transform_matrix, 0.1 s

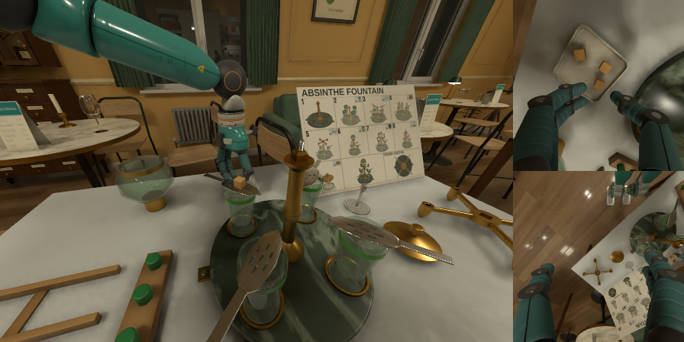R 350 -266 459, 0 0 -100, 0 100 0, 126, tips 0 -75 146, 12 74 147, -12 74 147. L 520 254 51, 0 0 -100, -34 -94 0, 33, tips 0 26 145, 12 -25 146, -12 -25 146. Base. Head 25 30. Camera 189 38 300, 79 37 -50, 42 -91 0
right matrix: -1.000 0.000 0.000 0.350 0.000 1.000 -0.004 -0.266 0.000 -0.004 -1.000 0.459; gripper: 0.126; thumb: 0.000 -0.075 0.146; index: 0.012 0.074 0.147; middle: -0.012 0.074 0.147
left matrix: 0.940 -0.342 -0.001 0.520 -0.342 -0.940 0.003 0.254 -0.001 -0.002 -1.000 0.051; gripper: 0.033; thumb: 0.000 0.026 0.145; index: 0.012 -0.025 0.146; middle: -0.012 -0.025 0.146
base: 0.000 0.000 0.000
head: 0.436 0.523

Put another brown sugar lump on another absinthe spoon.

left matrix: 0.941 -0.338 -0.001 0.520 -0.338 -0.941 0.003 0.254 -0.001 -0.002 -1.000 0.047; gripper: 0.032; thumb: 0.000 0.023 0.145; index: 0.012 -0.023 0.146; middle: -0.012 -0.022 0.147
